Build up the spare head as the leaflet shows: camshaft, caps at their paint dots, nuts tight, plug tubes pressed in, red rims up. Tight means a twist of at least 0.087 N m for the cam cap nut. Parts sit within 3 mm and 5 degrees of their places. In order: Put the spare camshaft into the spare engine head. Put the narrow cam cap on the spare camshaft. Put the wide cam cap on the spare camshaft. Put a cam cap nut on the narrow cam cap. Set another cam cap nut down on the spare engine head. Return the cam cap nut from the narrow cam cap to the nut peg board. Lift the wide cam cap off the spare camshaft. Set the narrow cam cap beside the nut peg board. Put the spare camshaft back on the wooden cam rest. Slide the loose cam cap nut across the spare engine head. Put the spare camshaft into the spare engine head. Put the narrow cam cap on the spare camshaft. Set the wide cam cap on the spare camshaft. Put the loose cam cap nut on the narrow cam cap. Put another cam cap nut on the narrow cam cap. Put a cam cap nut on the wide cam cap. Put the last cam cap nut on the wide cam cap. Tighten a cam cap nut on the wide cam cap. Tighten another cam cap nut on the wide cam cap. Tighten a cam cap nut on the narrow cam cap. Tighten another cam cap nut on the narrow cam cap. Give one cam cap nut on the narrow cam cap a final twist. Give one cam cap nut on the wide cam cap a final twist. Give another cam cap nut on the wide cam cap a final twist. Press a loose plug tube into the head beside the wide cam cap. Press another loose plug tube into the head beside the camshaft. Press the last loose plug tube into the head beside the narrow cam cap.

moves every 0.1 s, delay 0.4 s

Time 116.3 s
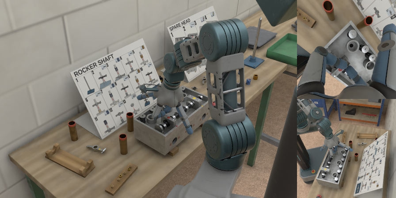C534 R511692504484598513562500578002t500490627i621500641m500511627r379500640e545585443

Ri493500505r507500505
Ri493500504r507500504
R500500500500496500500i493500504r507500504
R500500500500489500500i492500504r508500504e506503502
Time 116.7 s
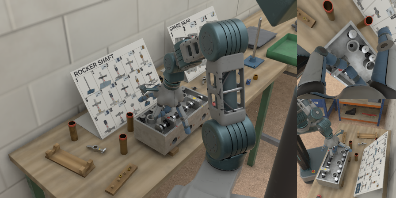C534 R511692504484598513562500578002t500490627i613500647m500511627r387500647e545585443

R500500500500484500500
R500500500500483500500i494500503r505500503
R500500500500483500500r504500502
R500500500500482500500
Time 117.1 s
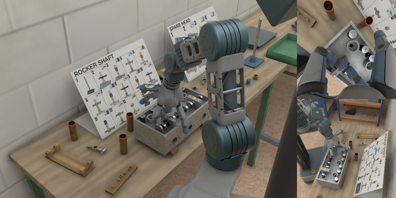C534 R511692504483598512557500582002t500490627i603500652m500511627r396500652e546585444

R500500500500482500500
R499500500500483500500
R500499500500487500500
R500498500500493500500
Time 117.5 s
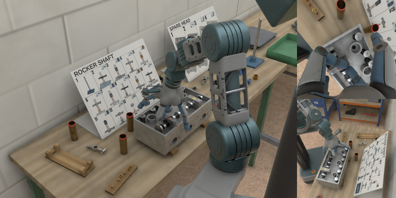C534 R511692504481598507533500594003t500489627i598500655m500511628r402500655e547586446

hold
Rt500503498i501500500r499500500
hold
Ri500500501
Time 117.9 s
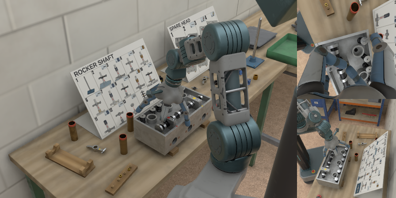C534 R510692504480598503516500599003t500489628i598500655m500511628r403500655e547587447

Rm500495495r501500500
Rt500504496i500500499m500493493r499500500
Rt500505496i501500499m500492493r501500500
R500498500i501500499m500492492
Ri499500500
R500497500t500505495
hold
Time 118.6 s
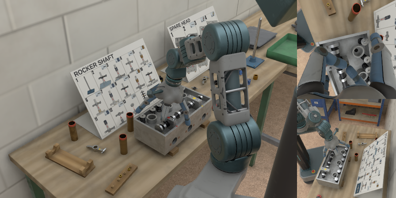C534 R511692504480598503515500599003t500489628i598500655m500511628r401500655e547587447

hold
Rt500504496i499500501m500494494
Rt500503498i500500501m500496496
Ri502500499r498500499
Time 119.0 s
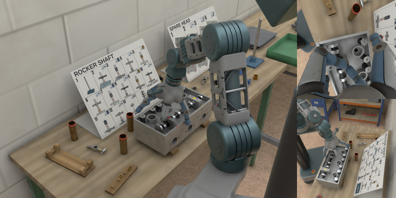C534 R511691504480598503515500599003t500489628i597500655m500511628r403500655e547587447

Ri503500498r497500499
Ri504500498r496500499
hold
R500501500t500502498i503500499r497500499
